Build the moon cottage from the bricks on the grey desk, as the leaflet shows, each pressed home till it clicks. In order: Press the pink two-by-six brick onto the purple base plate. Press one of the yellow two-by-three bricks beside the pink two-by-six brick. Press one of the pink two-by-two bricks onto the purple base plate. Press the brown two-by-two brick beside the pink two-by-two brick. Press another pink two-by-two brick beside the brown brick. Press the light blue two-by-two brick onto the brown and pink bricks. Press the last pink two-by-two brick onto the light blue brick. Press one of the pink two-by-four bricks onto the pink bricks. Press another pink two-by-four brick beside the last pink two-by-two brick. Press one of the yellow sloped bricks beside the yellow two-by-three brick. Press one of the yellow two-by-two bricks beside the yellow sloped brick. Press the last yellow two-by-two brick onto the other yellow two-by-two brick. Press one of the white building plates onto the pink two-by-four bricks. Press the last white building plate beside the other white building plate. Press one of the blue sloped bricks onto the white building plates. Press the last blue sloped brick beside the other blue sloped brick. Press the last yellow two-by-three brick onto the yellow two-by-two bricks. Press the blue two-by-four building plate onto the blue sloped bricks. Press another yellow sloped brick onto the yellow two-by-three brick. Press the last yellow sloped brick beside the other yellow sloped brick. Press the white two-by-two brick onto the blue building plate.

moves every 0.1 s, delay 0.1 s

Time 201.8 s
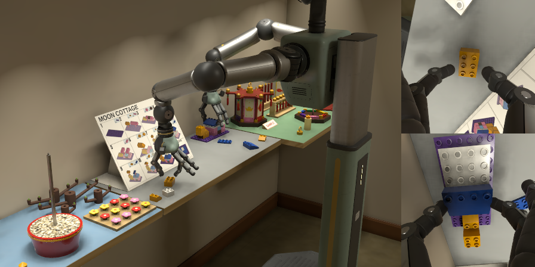C518 R513683856502600501581499441057t500463645i523578645m500536646r477578645e577575870 L471687709506600499402506517038t500529645i523402633m500474646r477397629e509584659

hold
R501500500 Li500496496
R501501500499500500500 Li500496496
R501503500
R501505500 Li500496496
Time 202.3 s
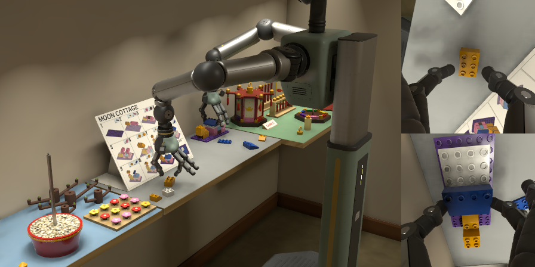C518 R513683856502600501581499441057t500463645i523578645m500536646r477578645e577575870 L471687710506600499402506517038t500529645i523402633m500474646r477397629e509584659

R501507500
R501509500
R502511500
R502512500 Li500496496
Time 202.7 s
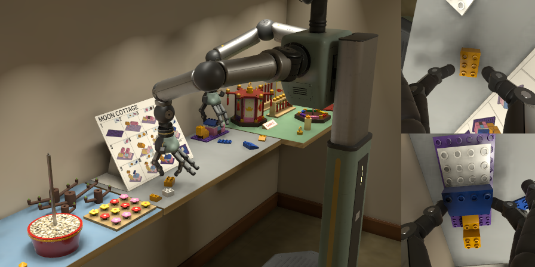C518 R513684856501600501581499441057t500463644i523578645m500537646r477578645e577575869 L471687709505600499402506517038t500529645i523402633m500474646r477397629e509584659

R502511500
R502508500
R502505500
R502505500 Li500496496
